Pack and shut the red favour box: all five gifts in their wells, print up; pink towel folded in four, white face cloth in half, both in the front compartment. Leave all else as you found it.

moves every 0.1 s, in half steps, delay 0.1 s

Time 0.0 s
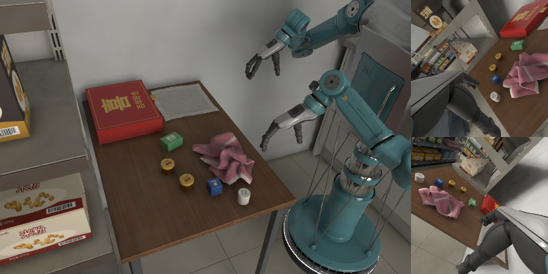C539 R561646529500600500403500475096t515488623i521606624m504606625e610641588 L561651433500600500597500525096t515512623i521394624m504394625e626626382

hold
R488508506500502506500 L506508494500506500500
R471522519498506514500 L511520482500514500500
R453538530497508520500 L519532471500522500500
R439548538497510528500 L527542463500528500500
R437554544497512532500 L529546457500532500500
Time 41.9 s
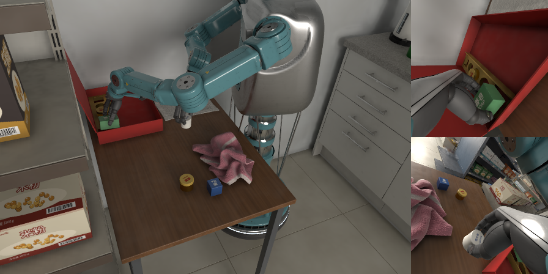C539 R488677496500600500447500415032t515522624i521569626m504569625e496636590 L412687504469590468539481410045t515484625i521424625m504424625e492625457

hold
hold
hold
hold
L492508496502498499500
L489514493
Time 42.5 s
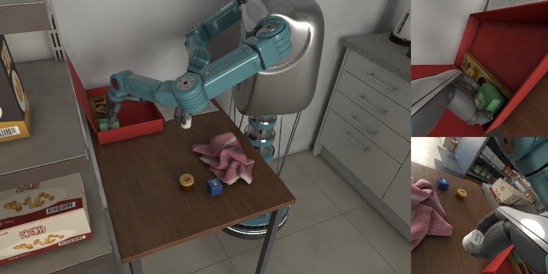C539 R488677496500600500447500415032t515522624i521569626m505569625e496636590 L412689504469590468539481410045t515484625i521424625m504424625e492627458

L492516496
L498510501
L503506503
L508502504
L505504503503500495500
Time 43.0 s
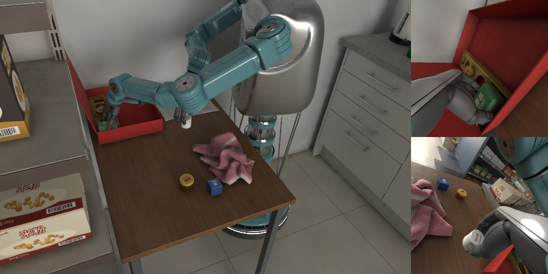C539 R488677496500600500447500415032t515522624i521569626m505569625e496636590 L411692503470590469540482410045t515484625i521424625m504424625e492628460

L498506501504498492500
L494506502503498491500
L494506502503498491500
L496504501
L497504499
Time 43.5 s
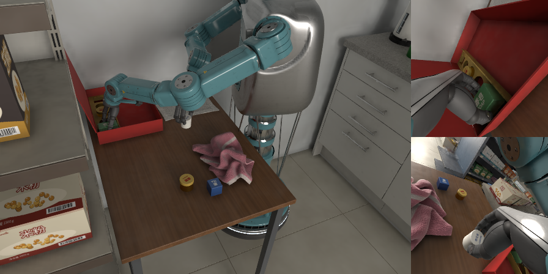C539 R488677496500600500447500415032t515522624i521569626m505569625e496636590 L411694504477593471540482410045t515484625i521424625m504424625e491628463

L499506498
L502508499t502486498m500505499
hold
L501506497
L501506497
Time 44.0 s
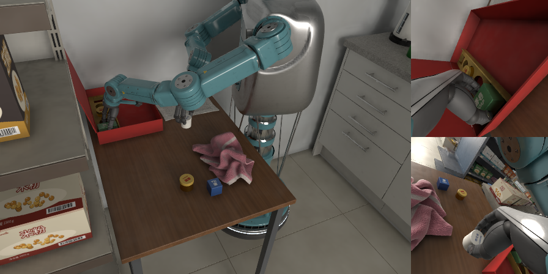C539 R488677496500600500447500415032t515522624i521569626m505569625e496636590 L410695504476593471540482410045t515484624i521424625m504424625e491628464

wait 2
Lt501493499i500505499m500503499
Lt500501500i500501500m500501500
Li500499500m500499500
Lt500501500i500498500m500498500
Lt500502500i500497500m500498500
Lt500503500i500497500m500497500
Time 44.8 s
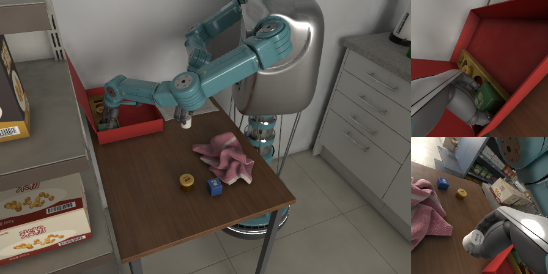C539 R488677496500600500447500415032t515522624i521569626m505569625e496636590 L410695504477593471540482410048t514486624i521423625m504422626e491629464

Lt500505500i500495500m500496500
Lt501506500i500495500m500497500
Lt501507500i500495500
Li500495500
Lt501507500
